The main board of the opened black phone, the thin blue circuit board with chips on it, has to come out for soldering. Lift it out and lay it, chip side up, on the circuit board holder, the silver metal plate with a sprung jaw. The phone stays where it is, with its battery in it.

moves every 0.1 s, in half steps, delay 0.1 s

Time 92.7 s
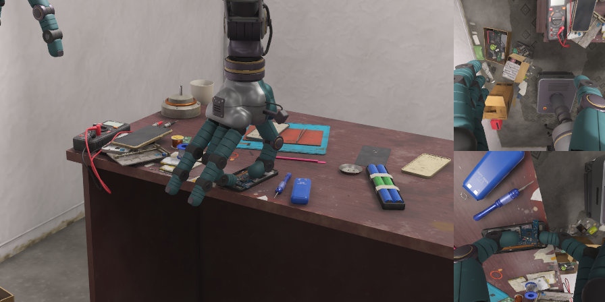C520 R512647613500600500427500432041t500464708i537664707m500533710r463664707e498495522 L381581657499600500587500450202t500620732i537383734m500383734r463383734e342432571

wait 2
R500500498
R498502500
R498506501
R499496496
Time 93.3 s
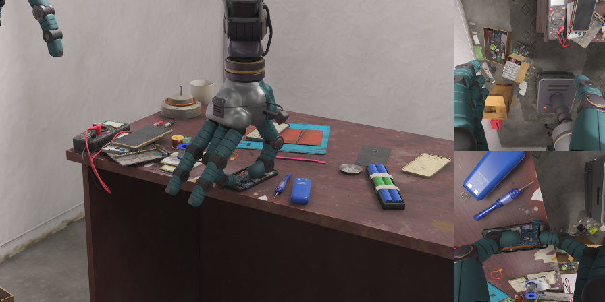C520 R512647614500600500427500432041t500464707i537664707m500533710r463664707e498495522 L381581657499600500587500450202t500620732i537383734m500383734r463383734e342432571

hold
R501496496
hold
hold
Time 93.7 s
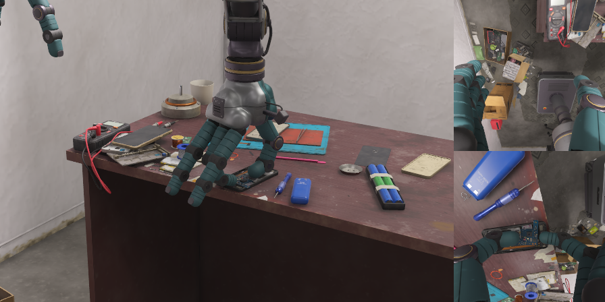C520 R512647613500600500427500432041t500464708i537664707m500533710r463664707e498495522 L381581657499600500587500450202t500620732i537383734m500383734r463383734e342432571

hold
Rt500504500m500497500
Rt500505500m500495500
hold
Rt500503500m500495500
Rt500503500m500496500
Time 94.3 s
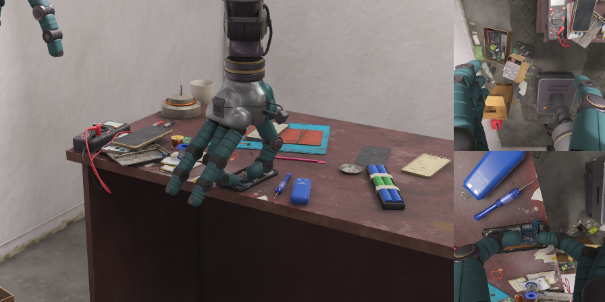C520 R512647613500600500427500432033t500468707i537664707m500529710r463664707e498495522 L381581657499600500587500450202t500620732i537383734m500383734r463383734e342432571

Rm500496500
Rt500503500m500495500
Rt500499499i500499501m500498499r500499501
Rt500501499i500490508m500496498r500490508
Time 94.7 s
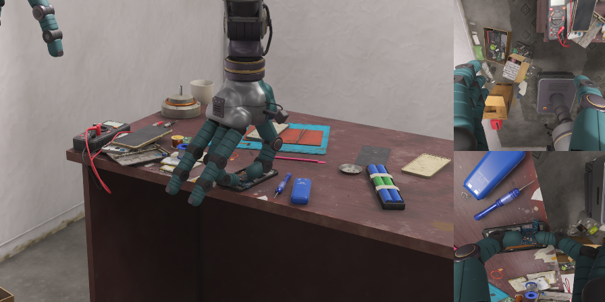C520 R512647614500600500427500432029t500470708i537664707m500527711r463664707e498495522 L381581657499600500587500450202t500620732i537383734m500383734r463383734e342432571

Rt500503499m500495498
R500498498i500490508r500490508
Ri500490507r500490507
Rt500503499i500490507r500490507
